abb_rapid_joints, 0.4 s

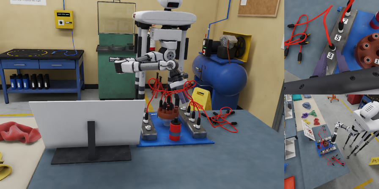R joints 75 79 -87 135 72 -70 26, 675 19 134, 43 31 -85, 56 -83 -1, 25. Torso joints 671. Base. Camera 1870 -416 605, -93 14 -33, 14 99 4
MoveAbsJ [75.5,79.5,-87.0,134.7,71.7,-70.0,25.5], vmax, fine, tool0;
g_MoveTo 25.3;
Set_torso [670.9];
Set_base [0.0,0.0,0.0];

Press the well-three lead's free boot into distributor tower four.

MoveAbsJ [49.8,87.3,-84.6,122.5,80.1,-90.2,63.5], vmax, fine, tool0;
g_MoveTo 32.3;
Set_torso [669.8];
